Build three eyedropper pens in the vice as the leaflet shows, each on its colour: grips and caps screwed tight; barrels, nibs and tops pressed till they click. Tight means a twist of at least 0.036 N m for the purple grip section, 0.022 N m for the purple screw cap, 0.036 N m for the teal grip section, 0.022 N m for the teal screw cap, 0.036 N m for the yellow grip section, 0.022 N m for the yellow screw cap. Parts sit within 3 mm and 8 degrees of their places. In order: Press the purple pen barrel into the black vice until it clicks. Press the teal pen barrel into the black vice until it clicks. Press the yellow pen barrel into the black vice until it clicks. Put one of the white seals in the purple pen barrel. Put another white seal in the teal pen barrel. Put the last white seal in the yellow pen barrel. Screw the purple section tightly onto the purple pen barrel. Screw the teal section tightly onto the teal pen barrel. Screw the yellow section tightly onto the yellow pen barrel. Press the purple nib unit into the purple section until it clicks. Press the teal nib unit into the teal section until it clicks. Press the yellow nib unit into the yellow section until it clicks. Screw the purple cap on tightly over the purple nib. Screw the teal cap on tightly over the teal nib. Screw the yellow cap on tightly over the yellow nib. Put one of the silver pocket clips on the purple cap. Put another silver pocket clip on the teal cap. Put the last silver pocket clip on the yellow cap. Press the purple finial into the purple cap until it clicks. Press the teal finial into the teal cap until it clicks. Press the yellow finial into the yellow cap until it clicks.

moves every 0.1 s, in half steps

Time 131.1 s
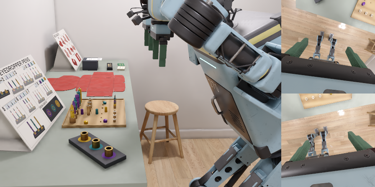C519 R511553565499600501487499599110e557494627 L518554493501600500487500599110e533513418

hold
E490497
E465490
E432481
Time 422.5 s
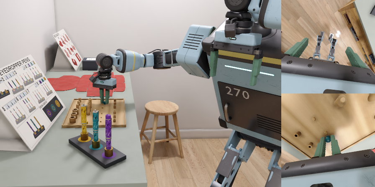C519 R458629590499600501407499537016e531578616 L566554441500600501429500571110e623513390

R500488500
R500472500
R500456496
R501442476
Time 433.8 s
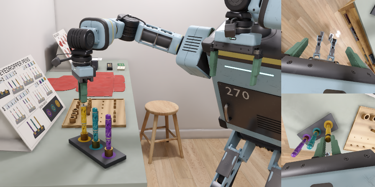C519 R451589487498600501456499590016e487531556 L566554441500600501429500571110e623513390

R500502500
hold
R500504502
R500504502
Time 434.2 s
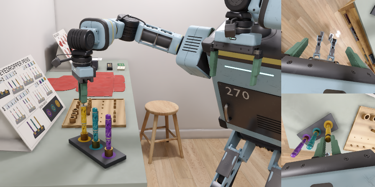C519 R451590488498600501456498590016e487531557 L566554441500600501429500571110e623513390

R500508500
R500510500
R500508500
hold
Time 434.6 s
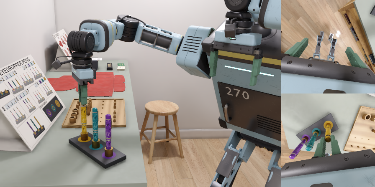C519 R451592488498600501456498590016e487531557 L566554441500600501429500571110e623513390

hold
hold
R500506500
R500514500500500502500
R500516500
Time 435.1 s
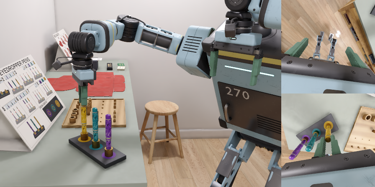C519 R452592487497600501456498590016e487532557 L566554441500600501429500571110e623513390

R498522502
R498522502
hold
R498512502502500498500
R497504504
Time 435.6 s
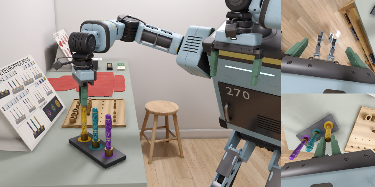C519 R452592487497600501455498590016e487532556 L566554441500600501429500571110e623513390

R496500502500500496500
R498496502
hold
R500496500
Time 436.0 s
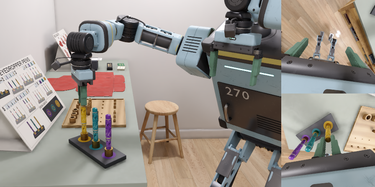C519 R451592488499600500456499590016e487532557 L566554441500600501429500571110e623513390

hold
hold
R500500500
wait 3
R500500500500500500510
hold
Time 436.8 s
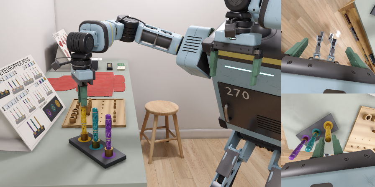C519 R451592488499600500455499590026e487532557 L566554441500600501429500571110e623513390

hold
hold
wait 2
R500480500
R500456500
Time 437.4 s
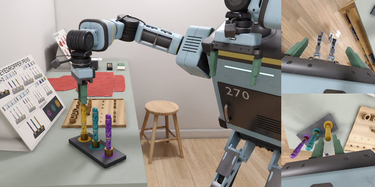C519 R451589488499600500456499590026e487531557 L566554441500600501429500571110e623513390

R500434500
R500424500
R500434500
R500454500
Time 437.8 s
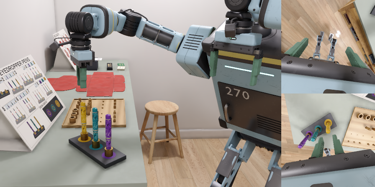C519 R451575488499600500456499590026e489526556 L566554441500600501429500571110e623513390

R500478500
hold
R500500500
hold
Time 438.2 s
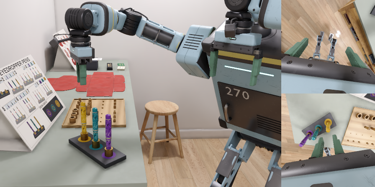C519 R451573488499600500456499590026e489524555 L566554441500600501429500571110e623513390

hold
hold
hold
hold
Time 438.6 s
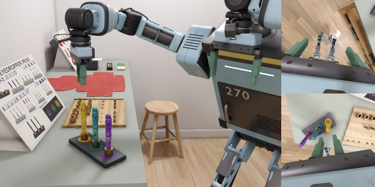C519 R451573488499600500456499590026e489524555 L566554441500600501429500571110e623513390

done
